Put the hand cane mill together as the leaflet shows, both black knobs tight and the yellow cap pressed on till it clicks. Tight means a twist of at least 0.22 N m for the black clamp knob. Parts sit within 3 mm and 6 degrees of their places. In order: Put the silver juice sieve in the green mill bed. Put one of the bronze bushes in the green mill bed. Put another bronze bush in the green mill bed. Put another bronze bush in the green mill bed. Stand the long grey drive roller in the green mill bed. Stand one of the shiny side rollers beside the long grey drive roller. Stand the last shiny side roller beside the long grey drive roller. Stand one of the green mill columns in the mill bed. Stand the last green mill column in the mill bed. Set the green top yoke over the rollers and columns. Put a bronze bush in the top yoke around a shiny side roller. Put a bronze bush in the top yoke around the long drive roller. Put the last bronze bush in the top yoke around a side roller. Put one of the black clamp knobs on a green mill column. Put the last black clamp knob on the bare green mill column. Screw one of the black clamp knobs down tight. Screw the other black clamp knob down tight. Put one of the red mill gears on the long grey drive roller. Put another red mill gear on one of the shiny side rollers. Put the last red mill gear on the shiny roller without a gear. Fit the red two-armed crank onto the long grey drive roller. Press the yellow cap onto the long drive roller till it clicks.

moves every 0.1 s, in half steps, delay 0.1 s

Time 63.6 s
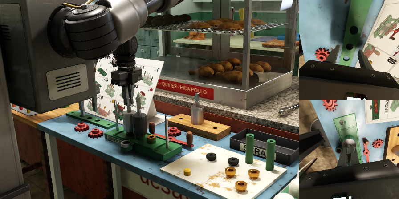C517 R473599562500600500570500571011e514498529 L423628626500600500568500574057e372526634

R500500500500500500515
R500500500500500500510
hold
hold
hold
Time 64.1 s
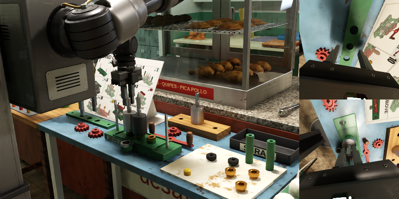C517 R473599562500600500570500571023e514498529 L423628626500600500568500574057e372526634

R500492497
R500482497
R498470499
R501460498500500500514
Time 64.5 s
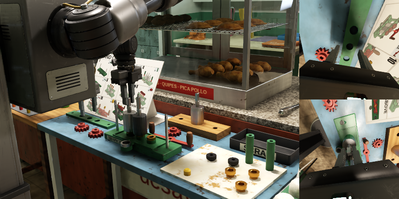C517 R473597562500600500570500571021e514497529 L423628626500600500568500574057e372526634

R519452506
R543450514
R574462525500502500500
R599476533500504500500e533484468
